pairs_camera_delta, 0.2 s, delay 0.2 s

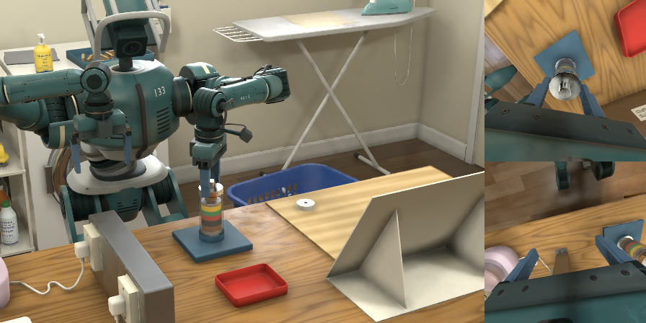R -328 4 1819, 0 92 38, 90 -17 41, 110. L -75 59 1827, 0 92 39, -29 37 -88, 57. Base. Camera 902, 0 -92 -38

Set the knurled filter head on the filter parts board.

R: position x=+0 y=-1 z=+0 rotation rx=-0.1 ry=+0.0 rz=+0.0 | L: position x=+0 y=-5 z=-1 rotation rx=-0.1 ry=-46.8 rz=-19.5 grip=-10 | base forward=+0 left=+0 turn_left=+0.0
